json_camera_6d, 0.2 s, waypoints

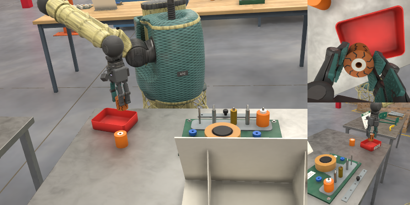R -139 -17 1502, 10 89 44, -56 -32 77, 48. Camera 754, -10 -89 -44
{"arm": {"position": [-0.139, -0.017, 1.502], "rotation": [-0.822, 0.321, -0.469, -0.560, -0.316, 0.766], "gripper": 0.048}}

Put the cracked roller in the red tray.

{"arm": {"position": [-0.164, -0.011, 1.510], "rotation": [-0.824, 0.317, -0.470, -0.560, -0.323, 0.763], "gripper": 0.040}}
